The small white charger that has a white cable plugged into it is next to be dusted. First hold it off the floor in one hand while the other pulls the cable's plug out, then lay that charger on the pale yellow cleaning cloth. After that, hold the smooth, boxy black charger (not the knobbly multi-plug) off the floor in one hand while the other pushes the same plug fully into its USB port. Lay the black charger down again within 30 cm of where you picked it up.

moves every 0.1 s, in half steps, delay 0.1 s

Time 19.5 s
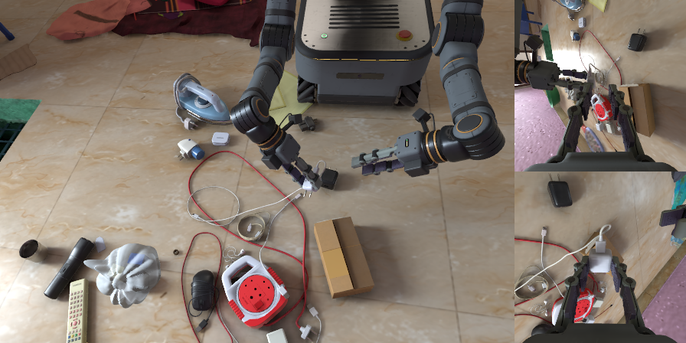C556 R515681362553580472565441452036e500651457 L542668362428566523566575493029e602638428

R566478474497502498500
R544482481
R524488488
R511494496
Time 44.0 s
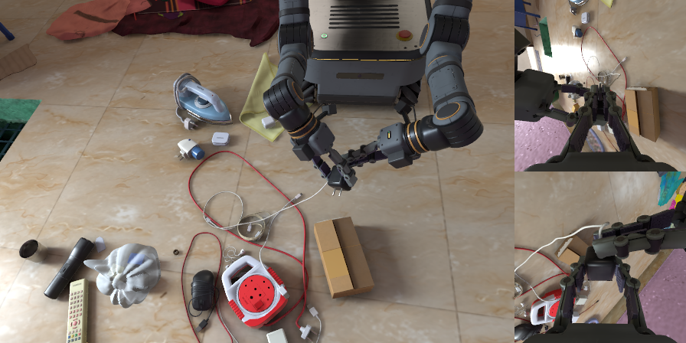C556 R528670357550580466564440453045e510649454 L534667366428567519567574496006e597642433

hold
L501496498
L512486497
R498500503 L528474496
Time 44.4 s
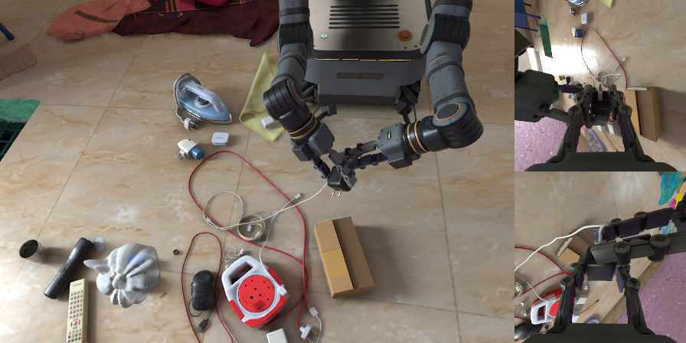C556 R528670357550580466564440453045e510649454 L534666366428567520567574495034e597641432

R485512506500498500500 L546456495
R470528510500494500500 L562446491
R464544511495478504500 L576444492
R468552509491458508500 L589448491
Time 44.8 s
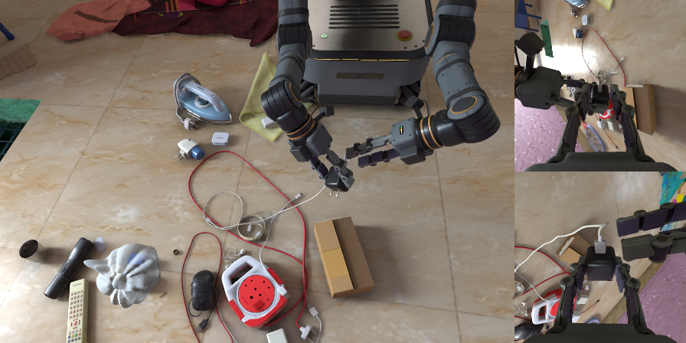C556 R525673358550580467565440454045e507650454 L542660365428567519567574495034e602641430

R482550507486442512500 L598458493
R492544507482432517500 L601468495
R502540511480428517500 L590480497502500501500
R505540516476426519500 L571486498
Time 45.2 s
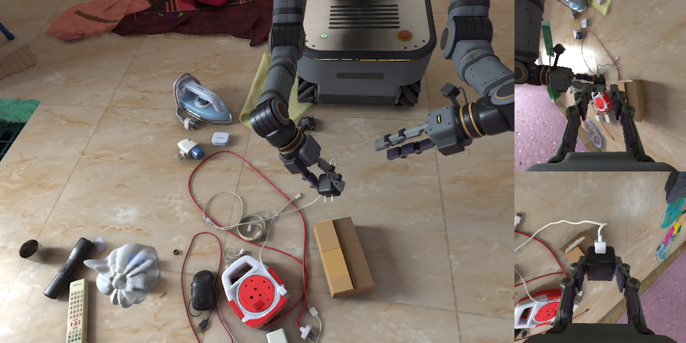C556 R522682359554581477579442482045e504646451 L557653363428567519567574495034e612641429

R507540520474428518500 L544492501
R508542523471428519500
R509544524471428516500
R508546526471428516500
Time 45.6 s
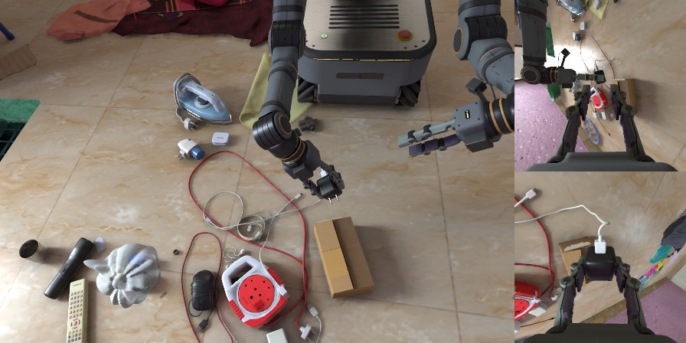C556 R523689362553584487584451524045e505644450 L565652363428566520567574496034e615641428

R508546526471428516500
R507544525471426516500
R508544526471426516500
R507544525471426516500
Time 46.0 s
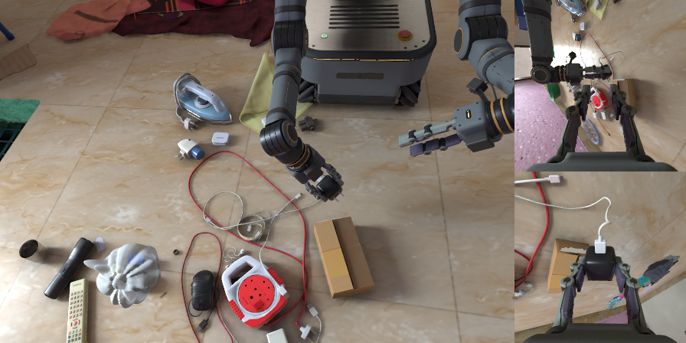C556 R524697366549587494569465563045e507645450 L565652363428566520567574496034e615641428

R508546526471428516500
R507546525472428517500
R505546526474428515500
R507546525474428515500
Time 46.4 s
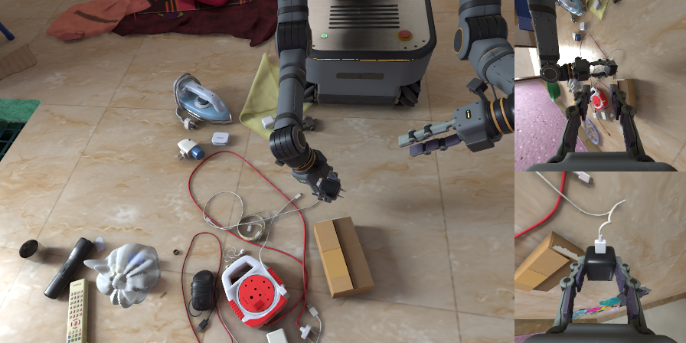C556 R525704370543590499540482590045e510647451 L565652363428566520567574496034e615641428

R507554525475430514500
R509562524476438512500
R513570522484456508500
R514572518489476504500
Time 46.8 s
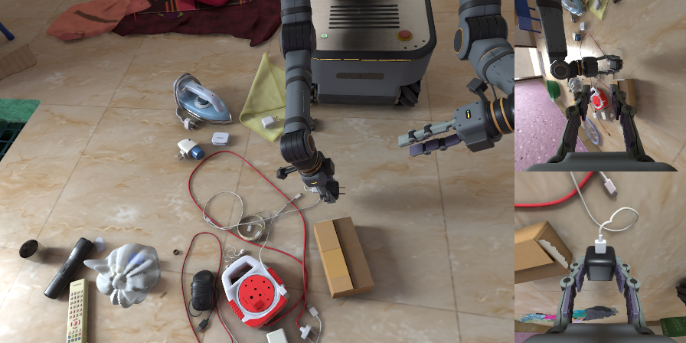C556 R527714374536593501504497600045e512649453 L565652363428566520567574496034e615641428

R510564513
R505550506497498500521
R502528504
R499512502
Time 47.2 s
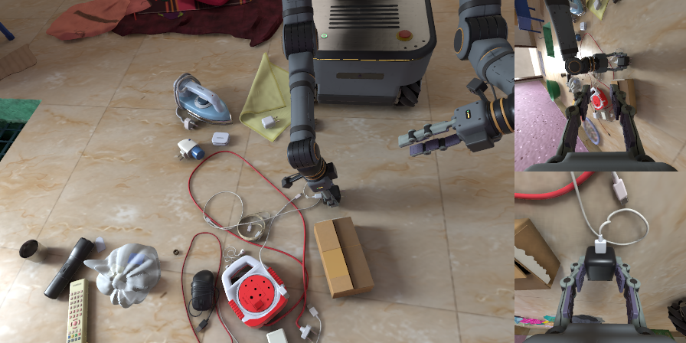C556 R528724375535594501497500600049e513648453 L565652363428566520567574496034e615641428

hold
hold
hold
hold
hold
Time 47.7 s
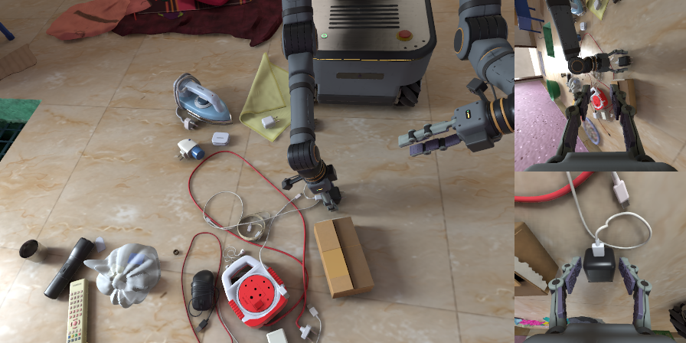C556 R528725375535594501497500600066e512648453 L565652363428566520567574496034e615641428

R498480499
R497458498
R495430494
R492410494
R490396493
